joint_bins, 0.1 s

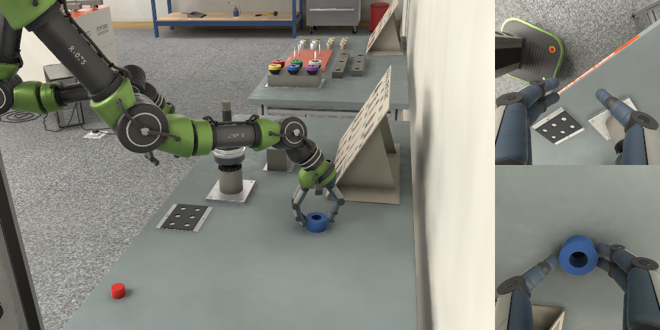R joints -9 24 57 -21 -45 -147, 663 -155 28, 0 0 -100, -97 24 0, 50, tips 0 -34 146, 12 33 147, -12 33 147. L joints -15 -28 125 -23 -64 -143, 344 192 101, 0 0 -100, 95 31 0, 50, tips 0 35 146, 12 -33 147, -12 -33 147. Torso joints 727. Base. Camera 224 -1252 706, 22 88 -41, 96 -26 -5

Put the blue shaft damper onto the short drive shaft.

128 128 128 128 128 128 59 128 134 127 128 124 127 128 124 127 128 128 128 128 128 128 102 128 128 128 128 128 128 128 128 128 128 128 128 128
